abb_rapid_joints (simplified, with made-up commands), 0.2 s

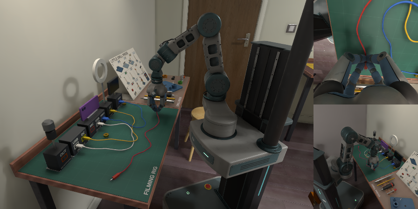R joints 114 -85 7 128 4 45 42, 247 -306 853, -2 -4 -100, 29 -96 3, 7, tips 0 -11 156, 11 0 156, 0 15 158, -17 0 158. Torso joints 523. Base. Camera 551 588 1361, -29 -84 -46, -95 32 0
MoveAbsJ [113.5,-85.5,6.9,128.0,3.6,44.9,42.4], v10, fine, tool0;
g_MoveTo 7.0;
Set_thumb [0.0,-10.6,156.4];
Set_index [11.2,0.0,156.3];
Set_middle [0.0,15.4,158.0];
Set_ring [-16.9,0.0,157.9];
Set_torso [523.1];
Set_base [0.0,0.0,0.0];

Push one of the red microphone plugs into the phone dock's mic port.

MoveAbsJ [112.4,-85.3,6.6,126.8,3.7,46.5,40.3], v60, fine, tool0;
g_MoveTo 0.0;
Set_thumb [0.0,-9.3,156.1];
Set_index [8.8,0.0,155.1];
Set_middle [0.0,9.2,154.9];
Set_ring [-10.6,0.0,154.8];
